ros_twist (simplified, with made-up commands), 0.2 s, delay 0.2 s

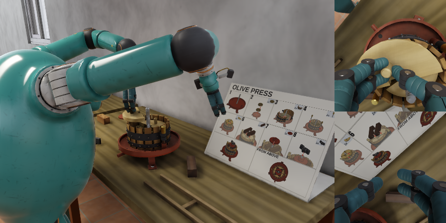R 502 -302 1045, 40 -4 -92, -61 -76 -23, 20, tips 0 -19 145, 12 18 146, -12 18 147. L 339 14 1015, -4 -7 -100, 71 70 -7, 1, tips 0 9 145, 12 -11 146, -12 -8 146. Base. Camera -212 -948 1338, 58 76 -30, 79 -61 -3

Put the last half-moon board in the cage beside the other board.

right_twist: {linear: {x: 0.000, y: 0.000, z: 0.000}, angular: {x: 0.00, y: 0.00, z: 0.00}}
right_gripper: {position: 0.020}
right_thumb: {thumb_x: 0.000, thumb_y: 0.000, thumb_z: 0.000}
right_index: {index_x: 0.000, index_y: 0.000, index_z: 0.000}
right_middle: {middle_x: 0.000, middle_y: 0.000, middle_z: 0.000}
left_twist: {linear: {x: 0.018, y: -0.011, z: -0.003}, angular: {x: -0.04, y: 0.05, z: 0.42}}
left_gripper: {position: 0.000}
left_thumb: {thumb_x: 0.000, thumb_y: 0.000, thumb_z: 0.000}
left_index: {index_x: 0.000, index_y: 0.000, index_z: 0.000}
left_middle: {middle_x: 0.000, middle_y: 0.000, middle_z: 0.000}
cmd_vel: {linear: {x: 0.000, y: 0.000}, angular: {z: 0.00}}
